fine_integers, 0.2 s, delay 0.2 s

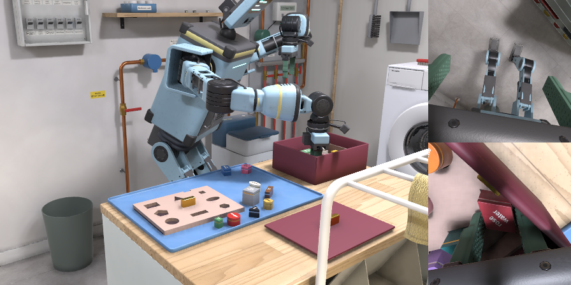R 568 -392 45, 0 0 -100, 41 -91 0, 36. L 342 129 271, 0 0 -100, 0 -100 0, 110. Base. Camera 792 -1782 535, -37 88 -29, 92 39 0
56752,-39166,4471,30681,6626,-41,3625,34241,12861,27072,31412,8,0,11000,0,0,0

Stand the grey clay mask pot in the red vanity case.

56752,-39219,7663,30675,6620,-54,3625,34236,12862,27078,31412,8,2,11000,-2,4,0
